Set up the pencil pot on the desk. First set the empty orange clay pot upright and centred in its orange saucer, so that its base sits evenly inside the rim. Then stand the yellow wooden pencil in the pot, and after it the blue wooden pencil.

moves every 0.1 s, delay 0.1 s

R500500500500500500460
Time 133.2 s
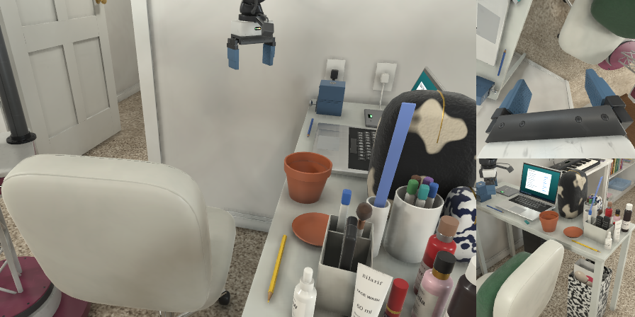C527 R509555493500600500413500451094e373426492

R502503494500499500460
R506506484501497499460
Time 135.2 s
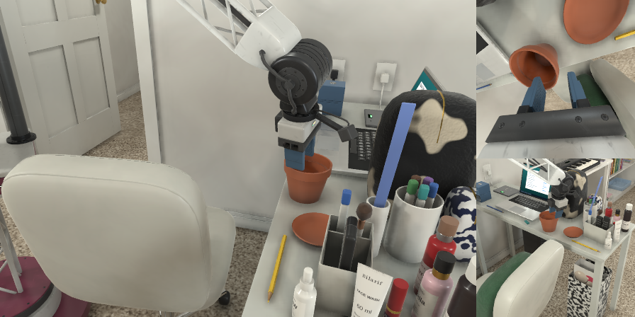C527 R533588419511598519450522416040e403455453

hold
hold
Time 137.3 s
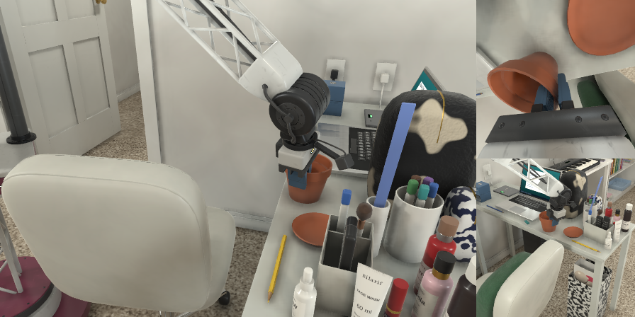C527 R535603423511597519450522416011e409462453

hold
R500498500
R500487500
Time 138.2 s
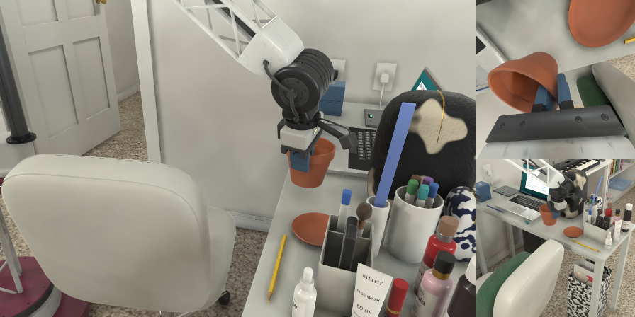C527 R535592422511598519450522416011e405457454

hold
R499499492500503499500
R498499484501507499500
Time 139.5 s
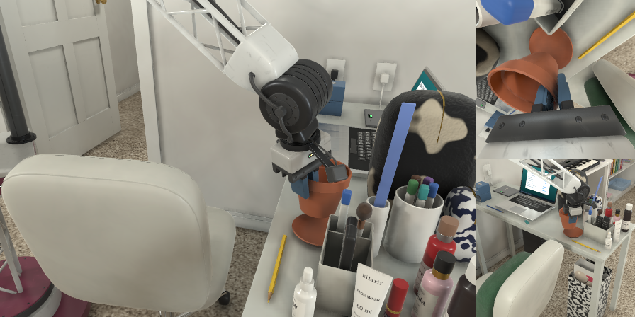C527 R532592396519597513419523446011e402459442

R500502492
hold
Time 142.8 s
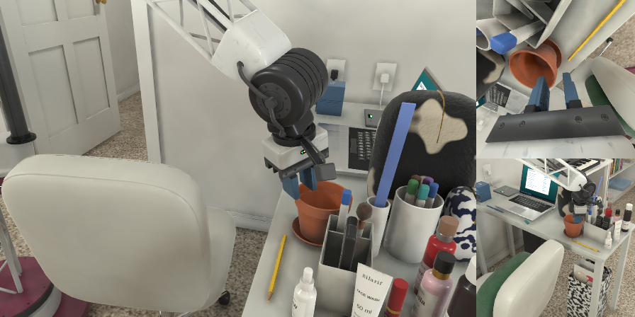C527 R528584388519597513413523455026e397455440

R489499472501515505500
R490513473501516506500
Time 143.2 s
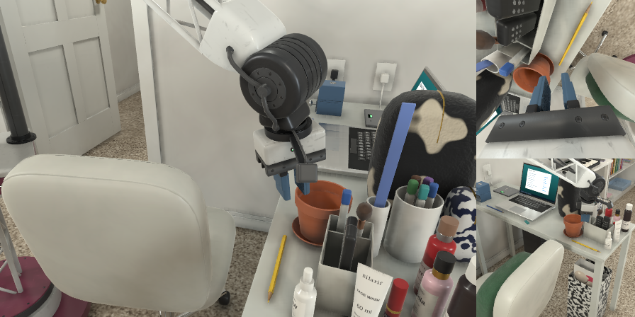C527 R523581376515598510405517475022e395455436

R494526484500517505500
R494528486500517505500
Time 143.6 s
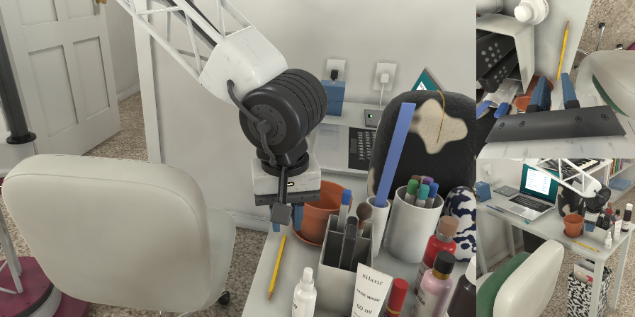C527 R520592369509599508400509500022e399461430

R495530493501515505500
R497524495500512504500
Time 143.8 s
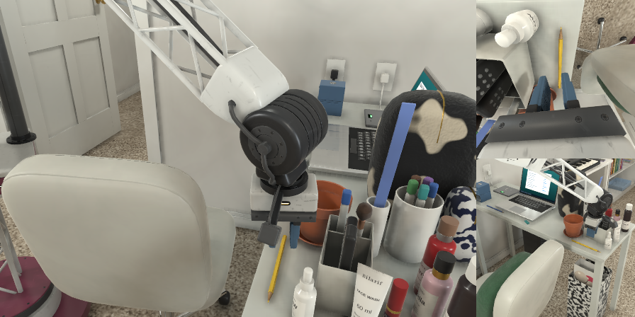C527 R519598367506599508401505513022e401465428

R498518497500509503500
R499510498500505502500
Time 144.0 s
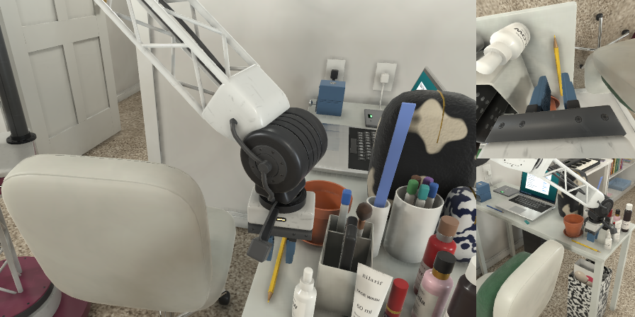C527 R518603366504600508402502520022e403468427

hold
hold
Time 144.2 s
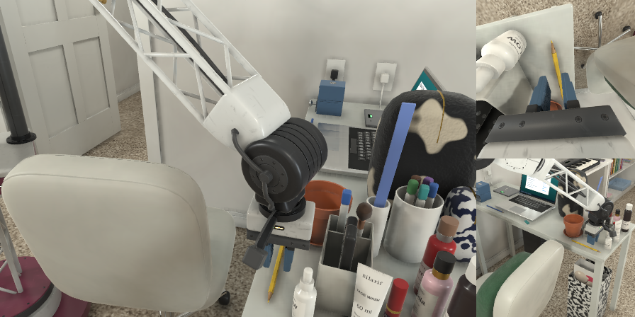C527 R518606365502600508404500526022e404469426

hold
R498510501
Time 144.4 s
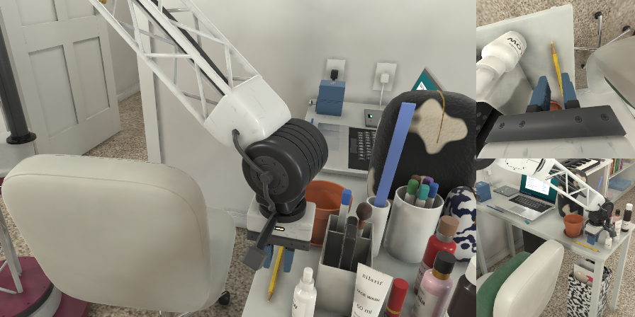C527 R518606365502600508404500527022e404469426

R496520501
R497524501
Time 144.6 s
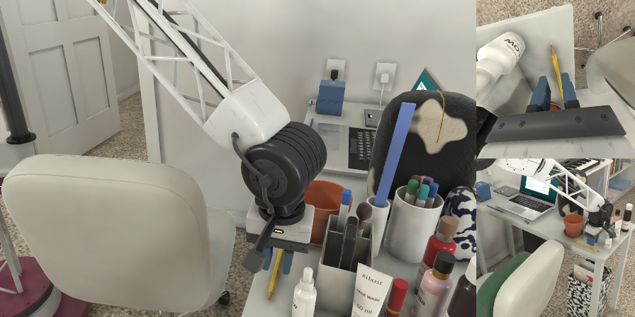C527 R517609365502600508404500526022e404470426

R499519501
R499512501
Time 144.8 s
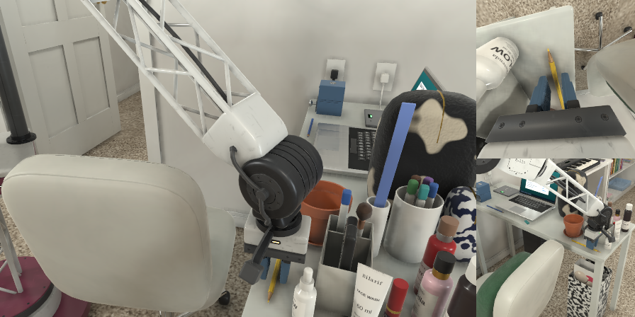C527 R517614366502600508404500526022e405472425

R500504500
hold
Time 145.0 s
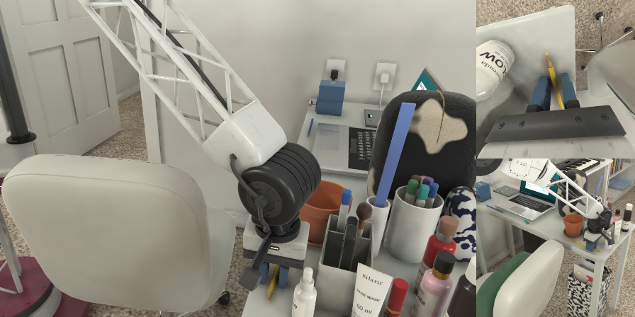C527 R517616366502600508404500526022e406474425

R500500500500500500478
hold
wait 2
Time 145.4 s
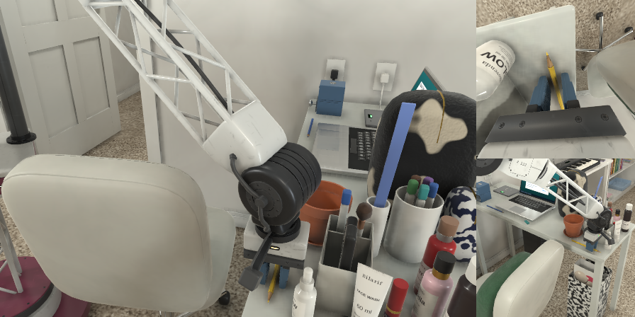C527 R517616366502600508404500526022e406474425

hold
hold
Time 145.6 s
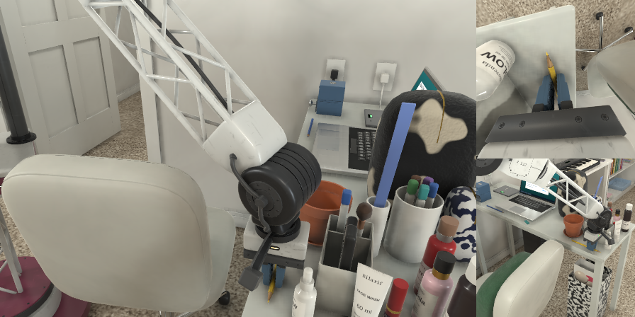C527 R517616366502600508404500526007e406474425

hold
hold
R500491500
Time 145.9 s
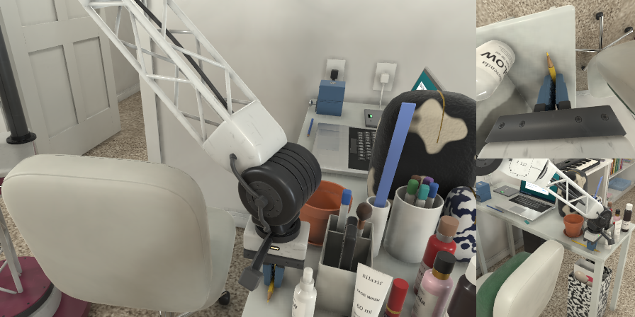C527 R517616366502600508404500526006e406474425

R500482500
R500478500
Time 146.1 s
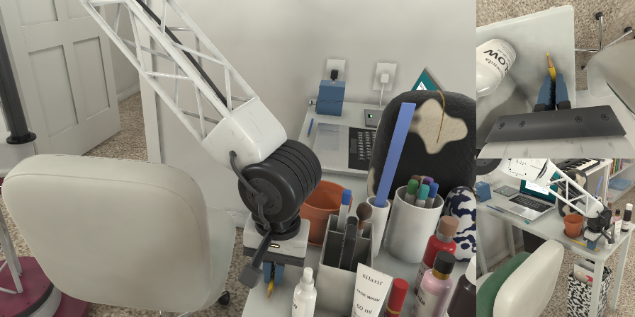C527 R517613366502600508404500526006e406473425

R500482500
R500488500
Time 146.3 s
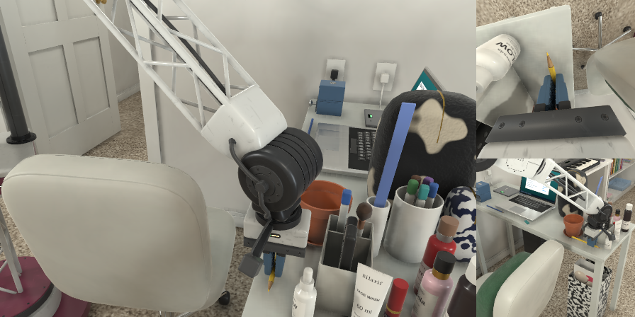C527 R516609366502600508404500526006e404470426

R500495500
hold
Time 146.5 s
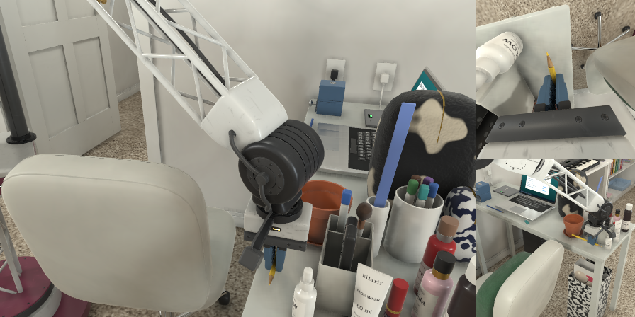C527 R516607366502600508404500526006e403469426

hold
R498491502496500500500
R495481504491499500500
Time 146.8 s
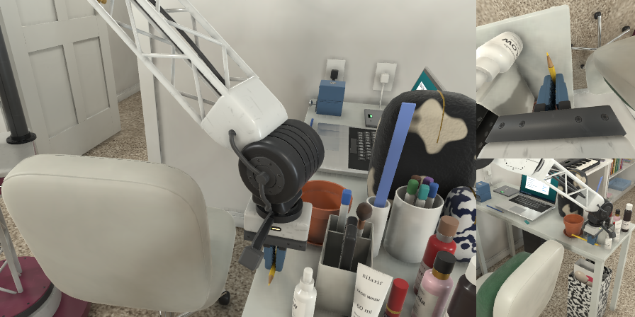C527 R517607366502600508404500526006e403469426

R494470506486498501500
R493466507483498502500
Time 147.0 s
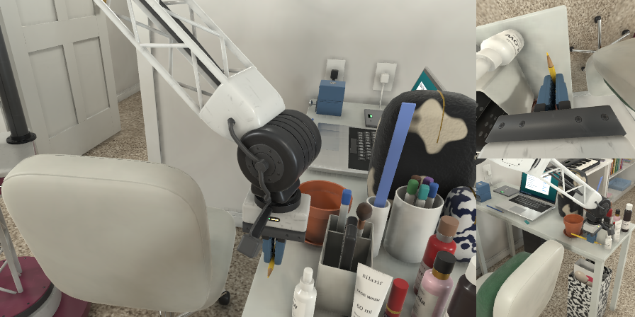C527 R516603367502600502403502526006e401465429

R495462508482498502500
R498462509481498502500
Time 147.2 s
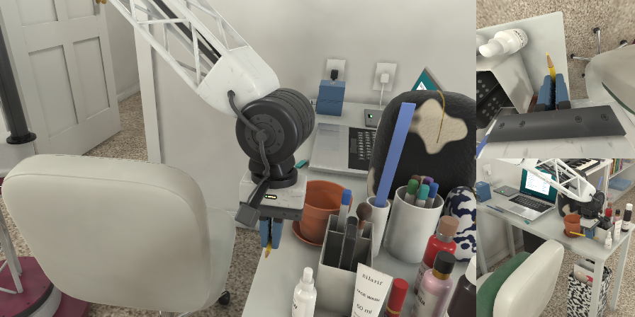C527 R514596368501599490403503524006e398459434

R501463508481499502500
R504465509481499501500
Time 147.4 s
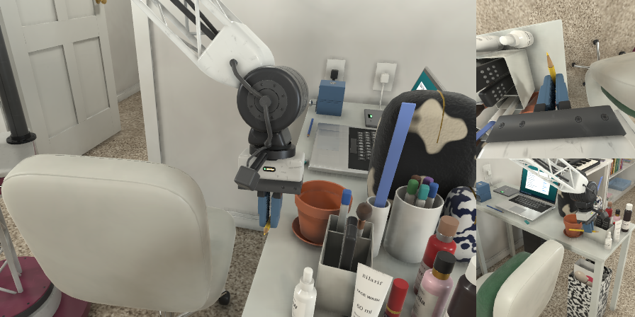C527 R513587370500597476403505522006e395454440

R507467508481498502500
R511467508480498502500
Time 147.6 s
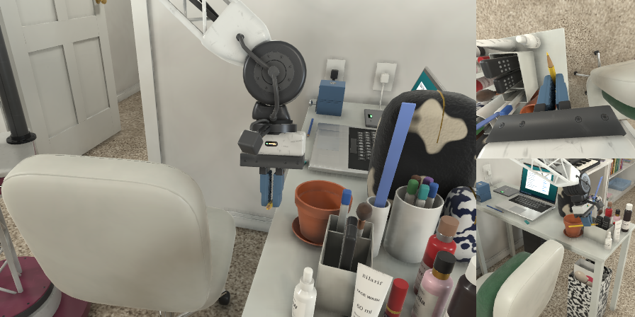C527 R514580371499593463402508521006e394451445

R514468507481498502500
R518469507481498501500
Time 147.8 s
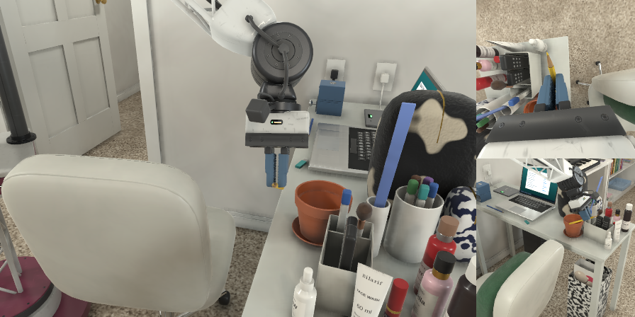C527 R516573373499587450402509518006e393449449

R520473507481498501500
R521478508481498502500
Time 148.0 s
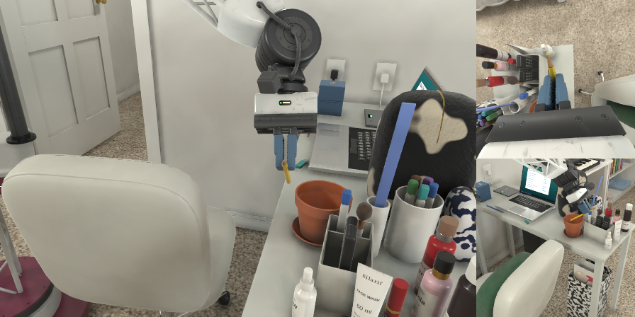C527 R520566374499579439402510515006e394448453

R519483509481498502500
R518488511480498501500
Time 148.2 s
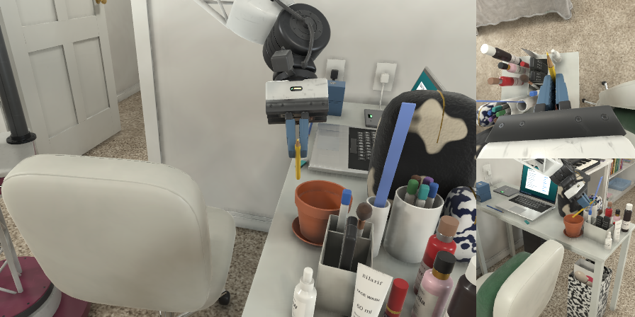C527 R524561376499570429401511512006e396449456

R516493512480498501500
R515499513481498502500
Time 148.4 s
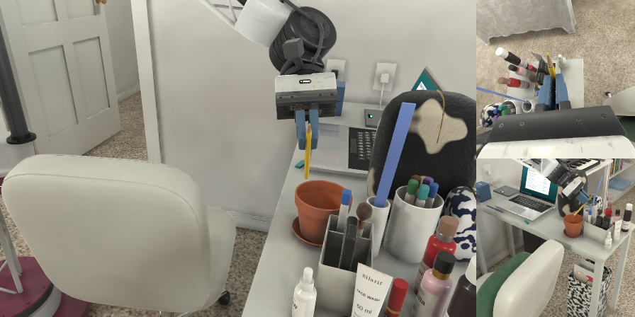C527 R528558378499559419401511509006e399451458

R513505513481498502500
R511511514482498501500
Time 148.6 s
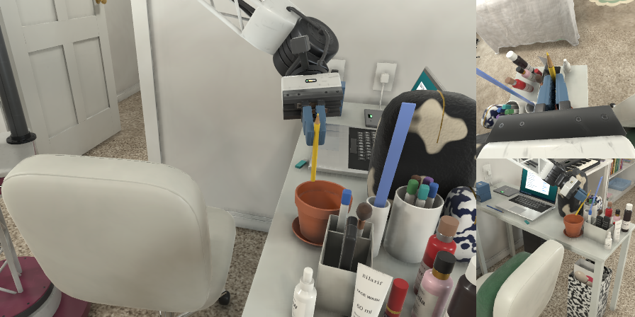C527 R532557381500547412401511506006e402454461

R508512512485499501500
R506510510489499501500
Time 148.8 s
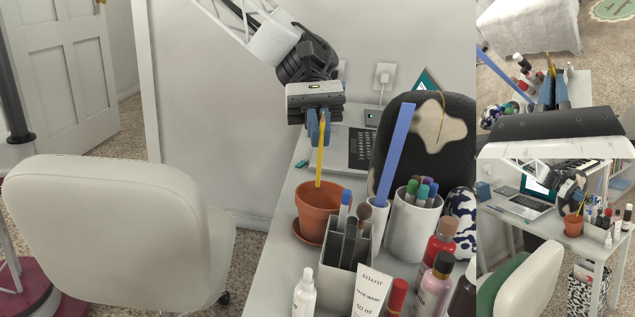C527 R534559384501535406401511503006e406458463

R503507506
hold
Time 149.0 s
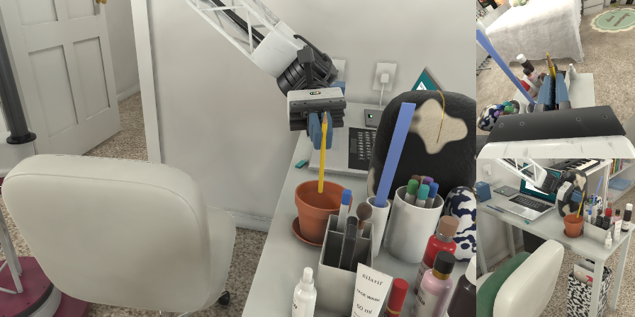C527 R536561386501527404401510502006e408461464

hold
hold
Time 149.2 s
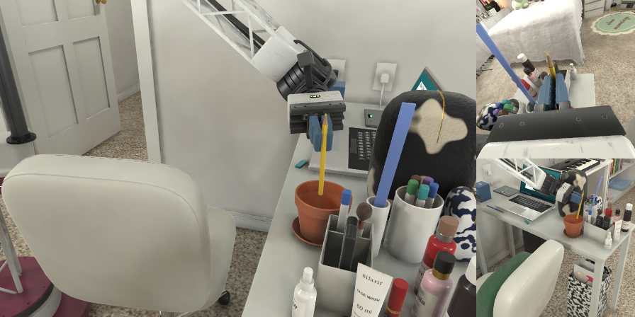C527 R536562387502526403401510501006e409461464

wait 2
R500501499
hold
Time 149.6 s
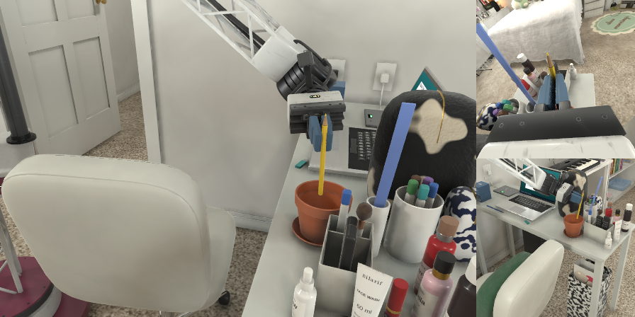C527 R536562387501526403401510501006e409461464

hold
R499500500
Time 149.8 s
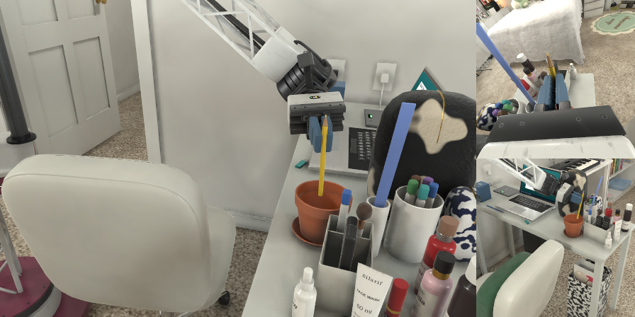C527 R536562386501526403400510501006e409462464

hold
hold
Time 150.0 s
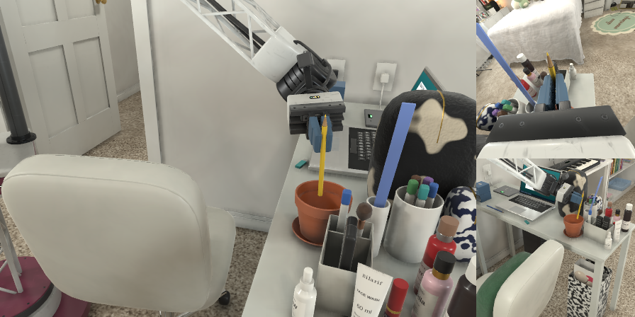C527 R535562386501526403400510501006e409462464

R500509500
R500520500e510507498
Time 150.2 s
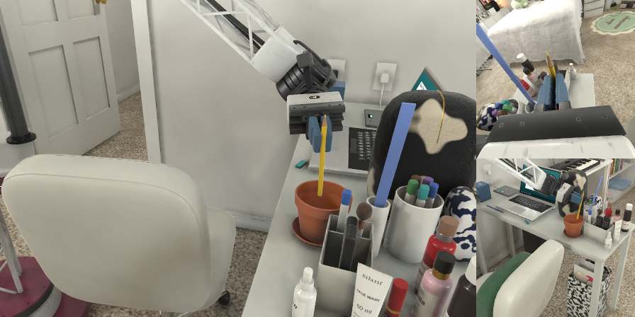C527 R535562386501526403401510501006e409461464

R500533500
R500538500
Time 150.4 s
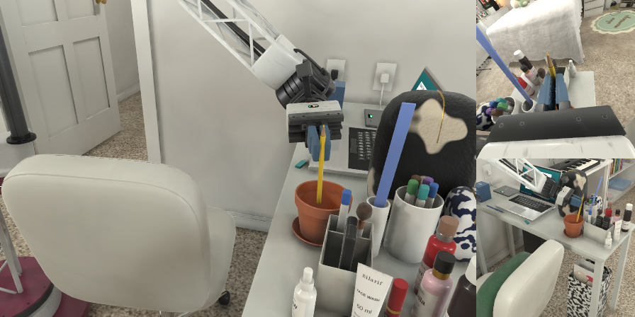C527 R535568386501526403401510501006e410463464

R500536500499500500500
R500528500
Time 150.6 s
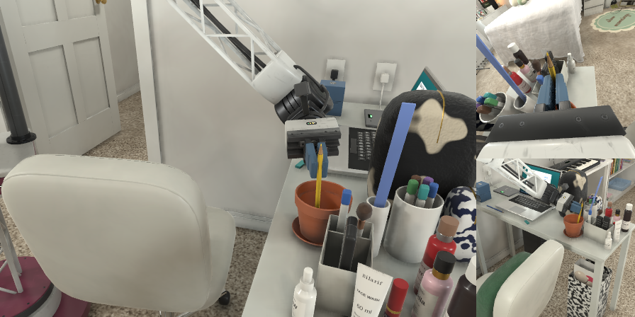C527 R535576386501526403400510501006e414467463

R500521500
R500515500
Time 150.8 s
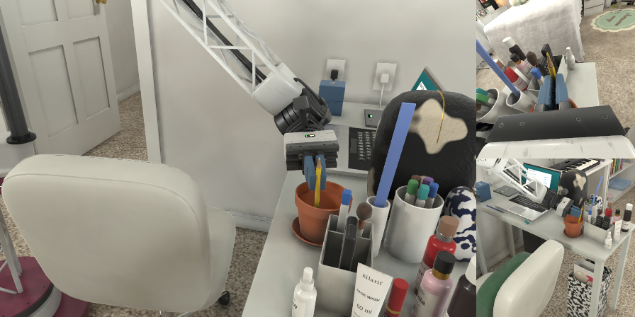C527 R535582386501525403400510501006e416470462

R500508500
hold
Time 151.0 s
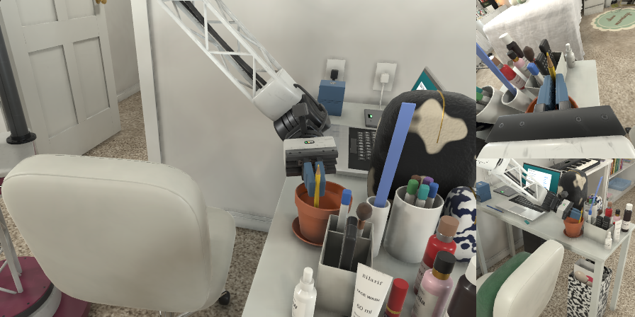C527 R535585386501525403400510501006e417472462

hold
hold
hold
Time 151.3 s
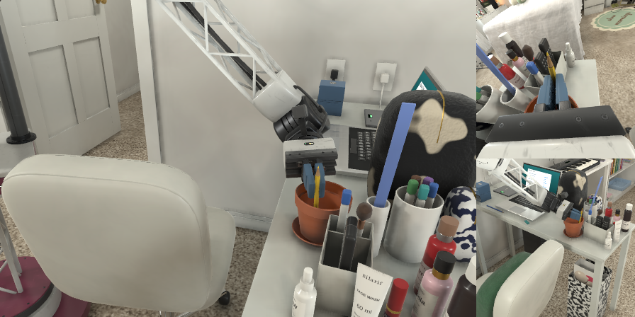C527 R535585386501525403401510501006e417473462

hold
R501499501
hold
R500500500
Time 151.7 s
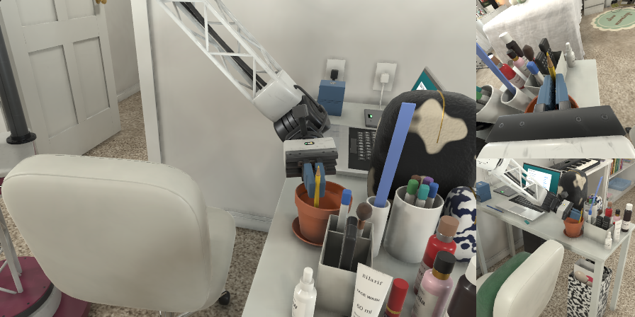C527 R536585387501525403401510501006e417473462

hold
hold
R500500500500500500516
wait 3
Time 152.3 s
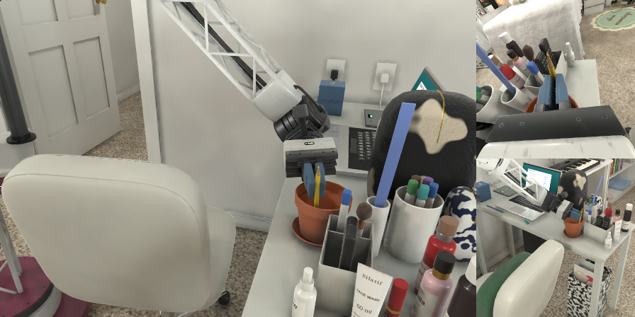C527 R536585387501525403401510501006e417473462

hold
hold
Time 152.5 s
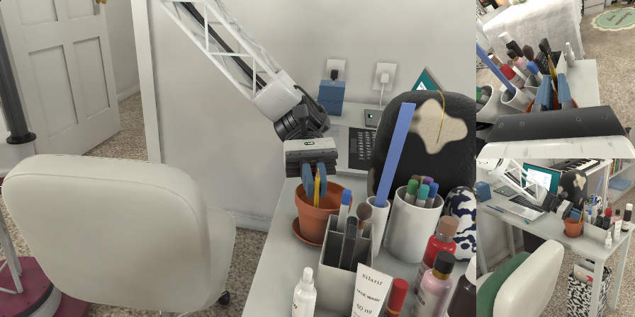C527 R536585387501525403401510501011e417473462

hold
hold
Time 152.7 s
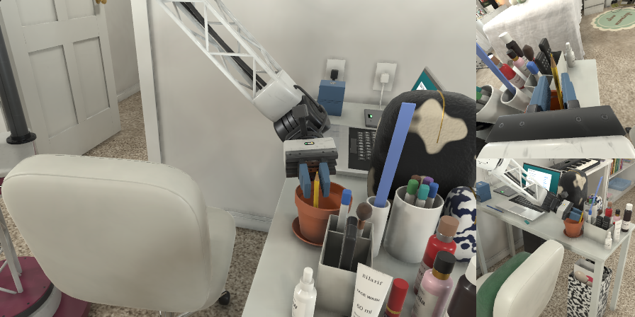C527 R536585387501525403401510501022e417473462

R500496512
R500494527502500500500
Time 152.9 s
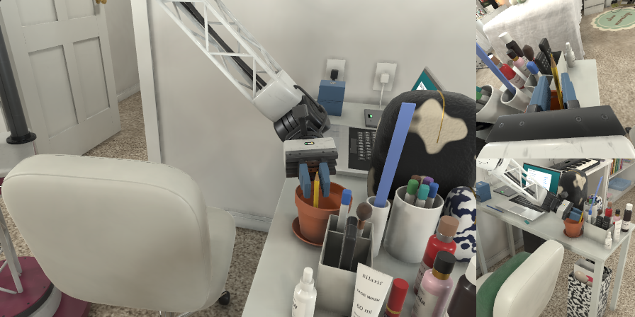C527 R536585387501525403400510501022e417473462

R503497541507500499500
R506502549512501499500
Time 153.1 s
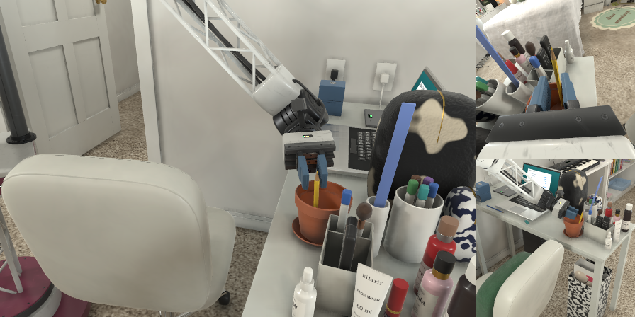C527 R536583394501527404401510501022e417471465

R508505550516501499500
R509509549519501498500
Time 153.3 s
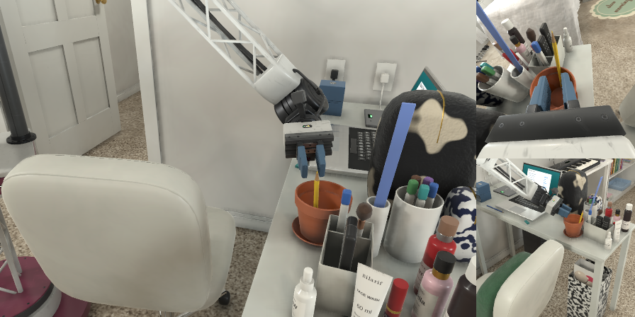C527 R537584402501534406401511503022e416469470

R509510548519502498500
R509510549519502498500
